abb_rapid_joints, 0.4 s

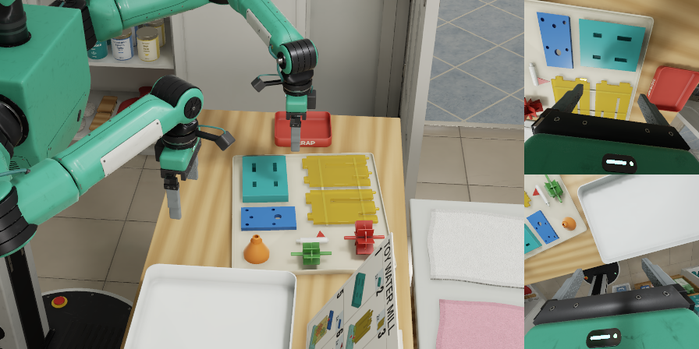R joints 119 56 -99 114 -69 97 -121, 495 -265 1159, 0 0 -100, 0 -100 0, 110. L joints 97 39 -100 93 -85 85 -118, 631 203 995, -1 0 -100, -15 99 1, 104. Torso joints 641. Base. Camera 902 -1494 2187, -16 78 -61, 98 20 -1
T_ROB_R: MoveAbsJ [118.7,55.6,-98.5,114.2,-69.1,97.2,-121.2], vmax, fine, tool0;
T_ROB_R: g_MoveTo 110.0;
T_ROB_L: MoveAbsJ [97.3,38.9,-99.8,93.0,-84.6,84.8,-117.8], vmax, fine, tool0;
T_ROB_L: g_MoveTo 104.0;
Set_torso [641.0];
Set_base [0.0,0.0,0.0];

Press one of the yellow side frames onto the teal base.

T_ROB_R: MoveAbsJ [118.7,55.6,-98.5,114.2,-69.0,97.3,-121.2], vmax, fine, tool0;
T_ROB_L: MoveAbsJ [93.7,39.4,-102.9,90.8,-87.6,79.7,-117.0], vmax, fine, tool0;
Set_torso [640.1];
Set_base [-0.1,0.0,0.0];
